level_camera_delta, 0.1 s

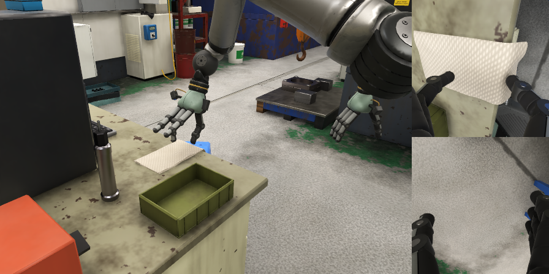R 506 438 936, 0 100 0, -100 0 -7, 126, tips 0 -75 145, 23 74 147, 0 74 147, -23 74 147. L -65 413 853, -28 91 -31, 61 41 68, 71, tips 0 45 145, 23 -101 131, 0 -44 146, -23 -101 131. Camera 1145, 0 43 90, 100 0 0

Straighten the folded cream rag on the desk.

R500500500 L505500506499499501501t500500500i500499498m500500500r500498498
